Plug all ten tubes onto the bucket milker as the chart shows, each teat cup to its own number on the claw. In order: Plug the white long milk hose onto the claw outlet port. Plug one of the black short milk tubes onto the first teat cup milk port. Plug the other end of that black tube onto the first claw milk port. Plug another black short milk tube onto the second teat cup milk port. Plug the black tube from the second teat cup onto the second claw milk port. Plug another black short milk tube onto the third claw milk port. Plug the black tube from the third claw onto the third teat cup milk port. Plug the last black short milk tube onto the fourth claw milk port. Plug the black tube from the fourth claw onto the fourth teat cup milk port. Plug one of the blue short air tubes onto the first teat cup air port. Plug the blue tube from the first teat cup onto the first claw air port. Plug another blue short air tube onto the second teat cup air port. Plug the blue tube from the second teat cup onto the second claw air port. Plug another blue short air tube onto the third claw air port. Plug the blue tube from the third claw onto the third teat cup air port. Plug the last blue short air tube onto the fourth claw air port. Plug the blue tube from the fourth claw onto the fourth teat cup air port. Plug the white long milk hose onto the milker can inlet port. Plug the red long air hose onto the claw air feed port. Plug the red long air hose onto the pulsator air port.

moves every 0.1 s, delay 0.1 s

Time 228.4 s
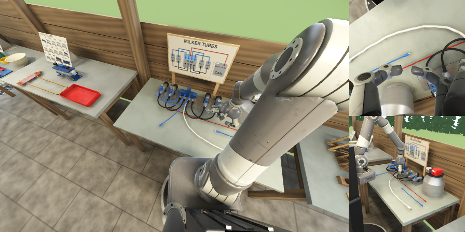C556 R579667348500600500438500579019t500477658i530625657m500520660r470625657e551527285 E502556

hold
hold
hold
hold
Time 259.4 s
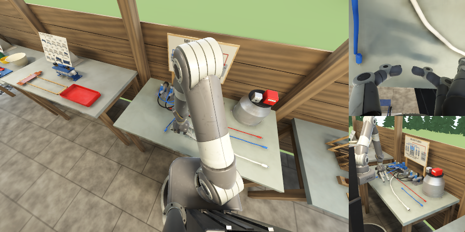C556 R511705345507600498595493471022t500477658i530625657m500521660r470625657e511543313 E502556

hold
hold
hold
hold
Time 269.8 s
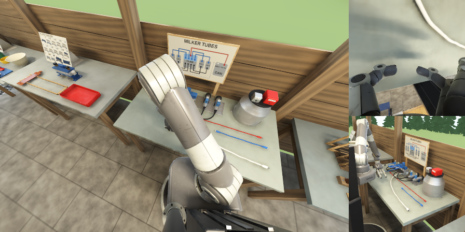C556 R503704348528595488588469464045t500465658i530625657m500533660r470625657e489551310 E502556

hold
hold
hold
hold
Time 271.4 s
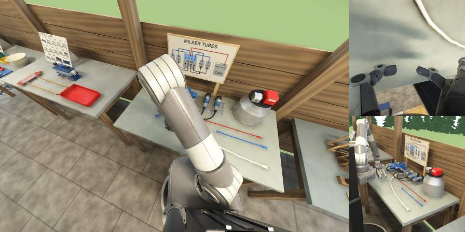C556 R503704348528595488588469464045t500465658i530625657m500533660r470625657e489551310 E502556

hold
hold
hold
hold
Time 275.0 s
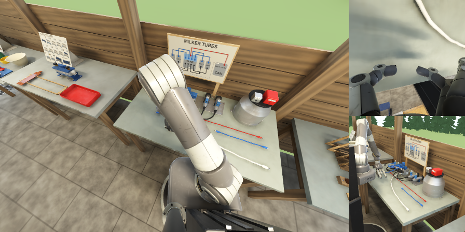C556 R503704348528595488588469464045t500465658i530625657m500533660r470625657e489551310 E502556

hold
hold
hold
hold
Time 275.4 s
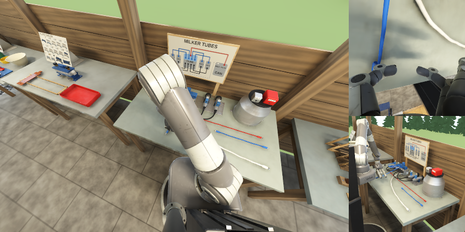C556 R503704348528595488588469464045t500465658i530625657m500533660r470625657e489551310 E502556

hold
hold
hold
hold
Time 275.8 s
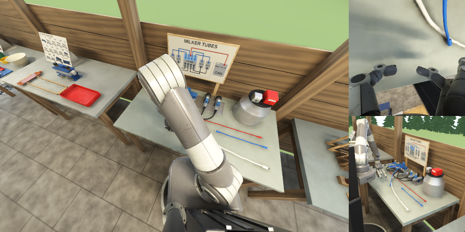C556 R503704348528595488588469464045t500465658i530625657m500533660r470625657e489551310 E502556

hold
hold
hold
hold
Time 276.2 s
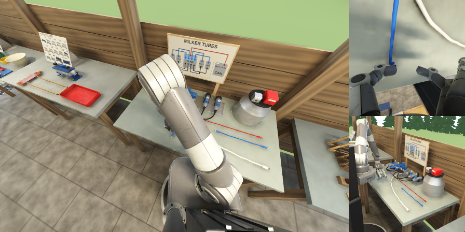C556 R503704348528595488588469464045t500465658i530625657m500533660r470625657e489551310 E502556

hold
hold
hold
hold
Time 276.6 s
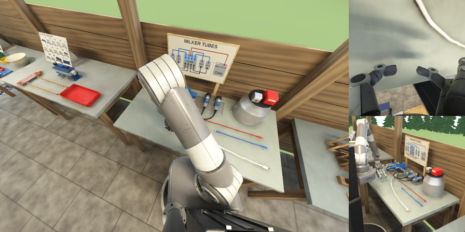C556 R503704348528595488588469464045t500465658i530625657m500533660r470625657e489551310 E502556

hold
hold
hold
hold
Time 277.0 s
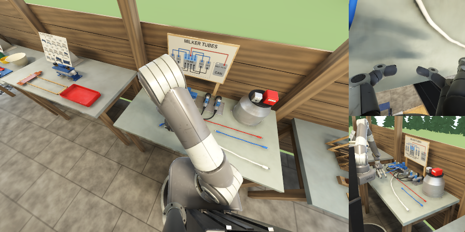C556 R503704348528595488588469464045t500465658i530625657m500533660r470625657e489551310 E502556

hold
hold
hold
hold
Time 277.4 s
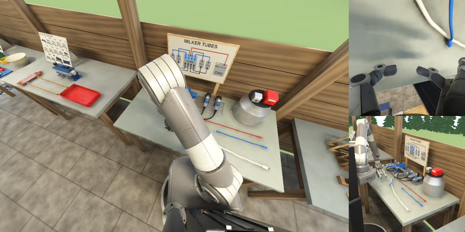C556 R503704348528595488588469464045t500465658i530625657m500533660r470625657e489551310 E502556

hold
hold
hold
hold
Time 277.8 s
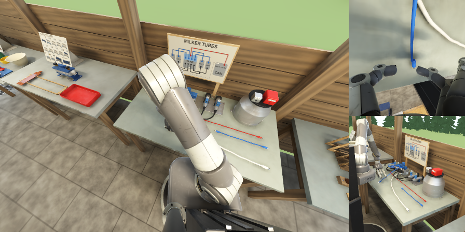C556 R503704348528595488588469464045t500465658i530625657m500533660r470625657e489551310 E502556

hold
hold
hold
hold
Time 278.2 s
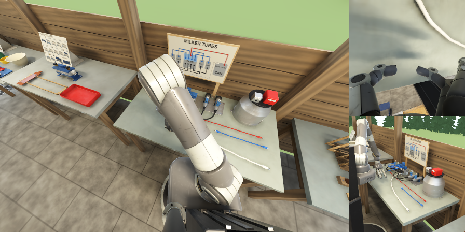C556 R503704348528595488588469464045t500465658i530625657m500533660r470625657e489551310 E502556

hold
hold
hold
hold
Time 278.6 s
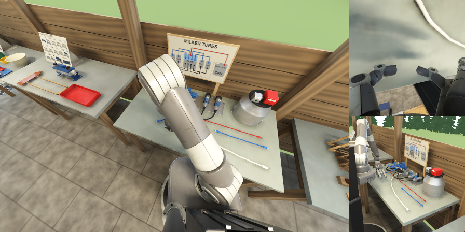C556 R503704348528595488588469464045t500465658i530625657m500533660r470625657e489551310 E502556

hold
R501515499
R503528499
R506522498
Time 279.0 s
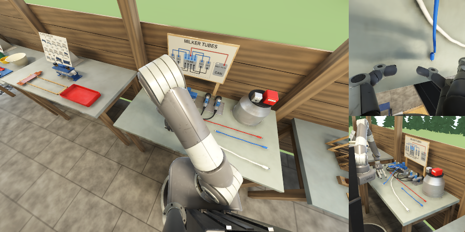C556 R503707348528595488588469464045t500465658i530625657m500533660r470625657e488553311 E502556

R509507497
R511499495
R510499496
R509500497
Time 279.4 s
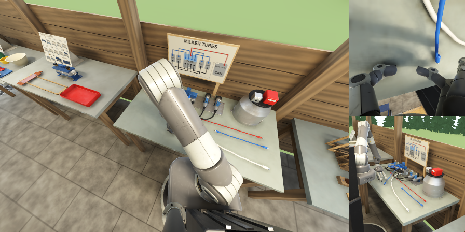C556 R507712347529595488588469464045t500465658i530625657m500533660r470625657e488556315 E502556

R509500496
hold
hold
R500500500
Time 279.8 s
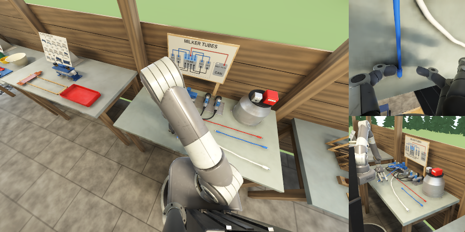C556 R510712345528595489588469464045t500464658i530625657m500533660r470625657e489556315 E502556

hold
hold
hold
hold
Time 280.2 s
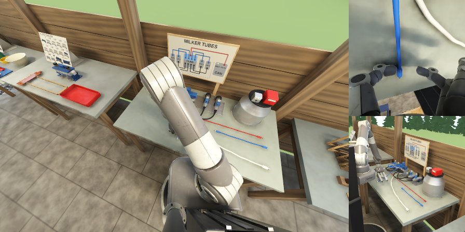C556 R510712345528595488588469464045t500464658i530625657m500533660r470625657e489556315 E502556

hold
R499501500503498501500t500502500m500496500
R497501500506497502500t500510500m500489500
R496501500507496503500
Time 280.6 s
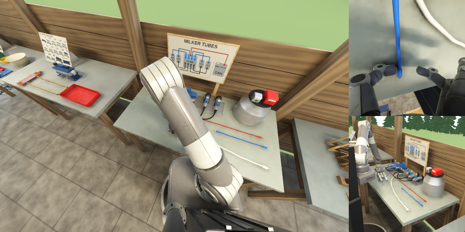C556 R510713345528595490589470464044t500465658i530625657m500532660r470625657e489555314 E502556

R496502500508496503500t500505500m500495500
R496503500509496503500t500503500m500497500
R495502500509496503500
R496502500508496503500t500503500
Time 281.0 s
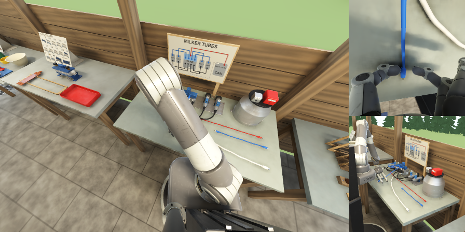C556 R508714346524597503592478467027t500473658i530625657m500523660r470625657e486554310 E502556

R497502500508496502500t500500499m500497499
R498502500506497501500t500504498i500495504m500492497r500497502
R498501499504498501500t500501499i500500501m500498499r500499500
Rt500501501i500501499m500503501r500501499
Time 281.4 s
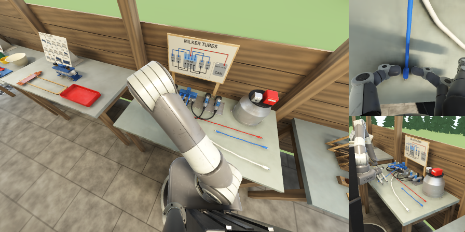C556 R506715346521597515594485470021t500475657i530623658m500519659r470624658e483554306 E502556

R501500500501500500500
hold
Rt500506500m500495500
Rm500495500
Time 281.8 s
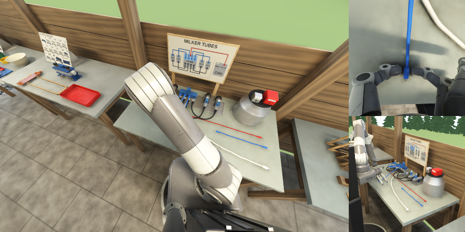C556 R506715346520596517594486470022t500476658i530624657m500521660r470625657e482554305 E502556

Rm500495500
Rt500504500m500495500
Rt500503500m500495500
Rt500501498i500500501m500495497r500499501
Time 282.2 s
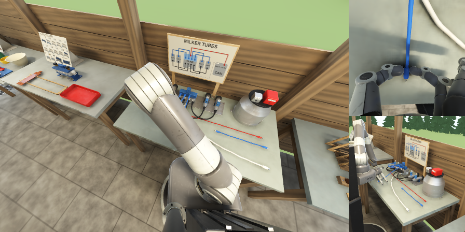C556 R506715346520596517594486470011t500481658i530624657m500516660r470625657e482554305 E502556

Rt500508494i500496504m500485491r500494505
Rt500514490i500493506m500476483r500493506
R500496500t500516490i500493506m500475483r500492506
R500488500t500517490i500492506m500474483r500492506
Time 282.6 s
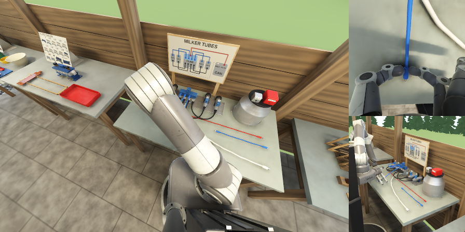C556 R506715346520596517594486470007t500482657i530621660m500513658r470620661e482554305 E502556

R500481500i500492506m500475484r500492506
R500476500i500492506r500492505
R500480500i500492505r500492505
R500490500i500492505r500492505
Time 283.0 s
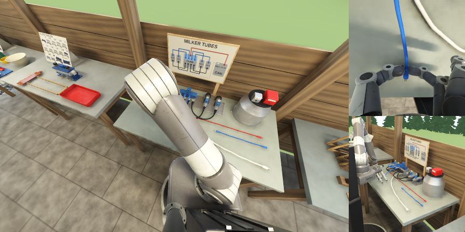C556 R506709346520596517594486470006t500483657i530613667m500512658r470612667e485548300 E502556

Ri500493504r500492505
Ri500493504r500492504
hold
R503498502499497500500i500495502r500496502
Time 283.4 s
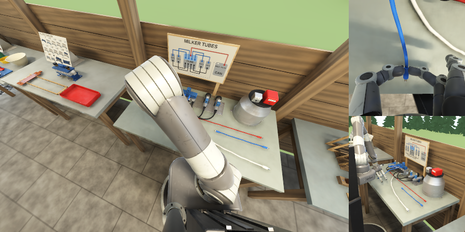C556 R506705346520596517594486470006t500483657i530603673m500512658r470600674e486546298 E502556

R508495505497492501500r500496502
R514491508495486501500i500497501r500497501
R520488512492479501500i500497501
R522486514491475502500e549486517
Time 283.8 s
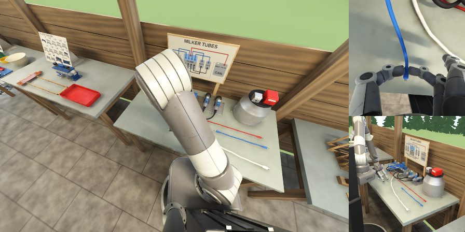C556 R509703348517597516597485482006t500483657i530597675m500512658r470595676e493543301 E502556

R523485515492474503500e546488512
R522485514493474503500e544490509
R522486513493474503500e540492507
R522488513494474503500e534495505
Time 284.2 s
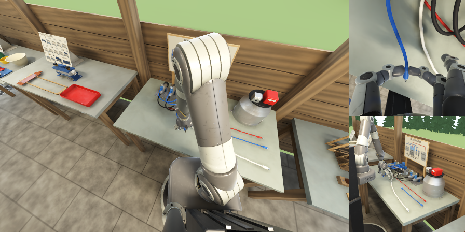C556 R519696354510599509597489523006t500483657i530595676m500512658r470594676e513538307 E502556

R521489514496474503500e533497505
R521490514497474504500e535498505
R522490515497473504500e537499504
R523491516498472504500e537500503
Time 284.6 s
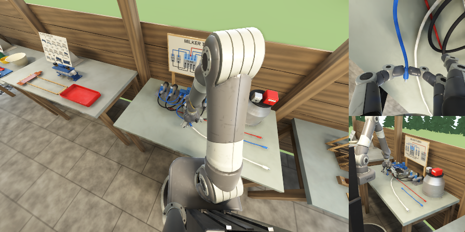C556 R528692359502600505580495560006t500483657i530595676m500512658r470594676e528536308 E502556

R524491517500470505500e537501502
R525492517501469505500e537503502
R526493518503467505500
R526494520505465505500
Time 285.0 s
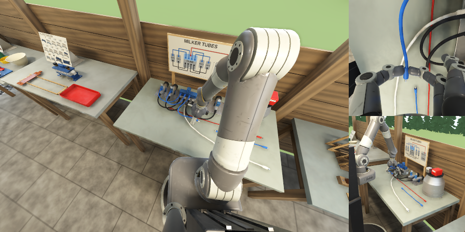C556 R538687366494600503546500589006t500483657i530595676m500512658r470594676e544536309 E502556

R526495521507465505500
R524497521508465506500
R522499521510466507500
R519501521512467508500
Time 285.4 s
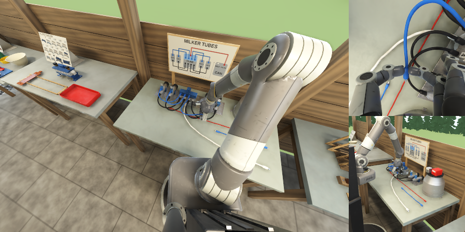C556 R549685375484598507494492599006t500483657i530595676m500512658r470594676e562540309 E502556

R516502521514467510500
R513504522517468511500
R510506523519470512500
R507508522520472512500
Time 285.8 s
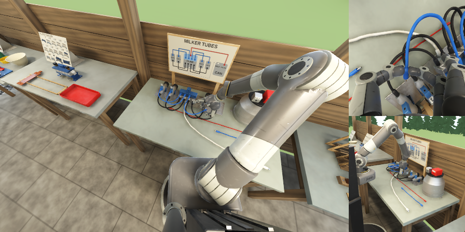C556 R556686385465593514449469580006t500483657i530595676m500512658r470594676e586551307 E502556

R506509522521475511500
R508514525522480509500
R510519529522486506500
R509519526516493503500
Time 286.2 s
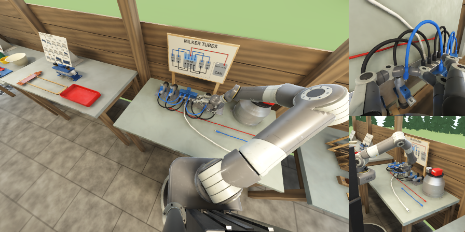C556 R559690396445580524432440542006t500483657i530595676m500512658r470594676e610573303 E502556

R506516519509499501500
R502509510
R500503503502501499500
R500500500501501499500
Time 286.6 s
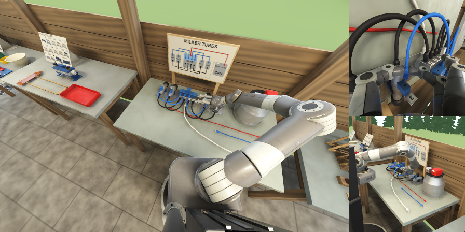C556 R562696404441574532431433528006t500483657i530595676m500512658r470594676e618587303 E502556

hold
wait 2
R500500500
hold
R500501502
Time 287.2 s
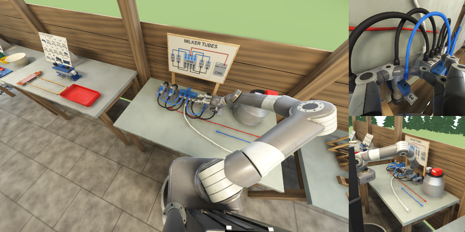C556 R562696405442574534431433528006t500483657i530595676m500512658r470594676e618587303 E502556

R502501506
R503501508
R503501508
R502500507
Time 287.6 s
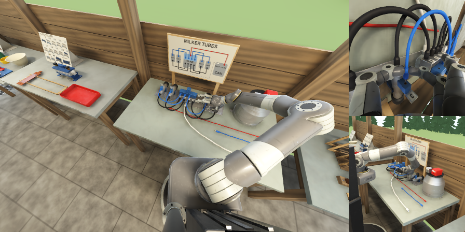C556 R563696407442574534431433528006t500483657i530595676m500512658r470595676e617588304 E502556

R502500506
R502500505
R502500505
R503500506
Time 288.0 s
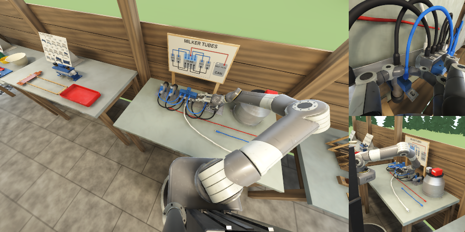C556 R564696409442574533431433528006t500483657i530595676m500512658r470596676e617589306 E502556

R503500507
R503499508
R504498509
R505498511
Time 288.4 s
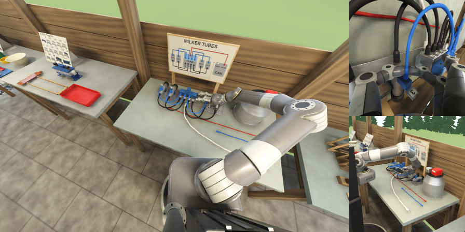C556 R565696411441574533431433528006t500483657i530595676m500512658r470596676e616590307 E502556

R506498512
R504498510
hold
hold
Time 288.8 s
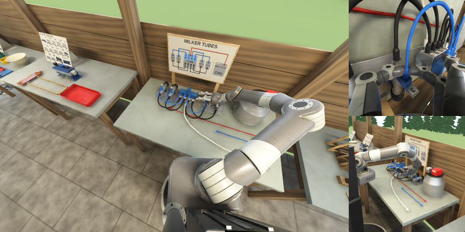C556 R565696413441574533431433528006t500483657i530595676m500512658r470595676e616591309 E502556

R502498504
R500499500
R499500498m500474483
R499499498
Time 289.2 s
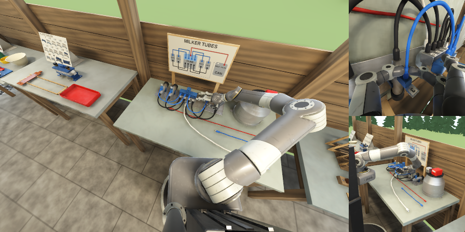C556 R565696412442574534431433528006t500483657i530595676m500512658r470595676e616590307 E502556

R499499498
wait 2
Rt500509495m500486492
Rt500500499m500499500
Rt500498500m500501500
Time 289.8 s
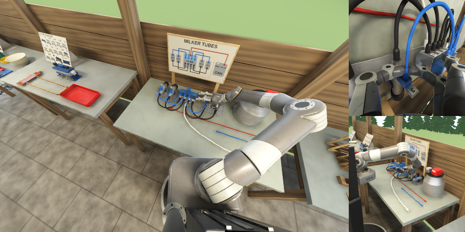C556 R565696412442574534431433528007t500482657i530595676m500513659r470595676e616590307 E502556

R499500498t500498500m500502500
Rt500497499m500503499
Rt500497500
Rt500497500m500502500
